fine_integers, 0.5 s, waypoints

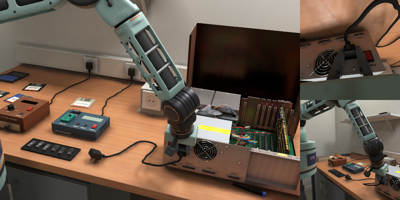R 671 -200 85, 29 28 -91, -71 71 -1, 26. Camera 183 -870 646, 43 80 -42, 89 -46 4
67120,-20027,8481,-10487,25338,2125,2647

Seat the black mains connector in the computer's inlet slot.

67157,-19944,8525,-10462,25250,2335,3863
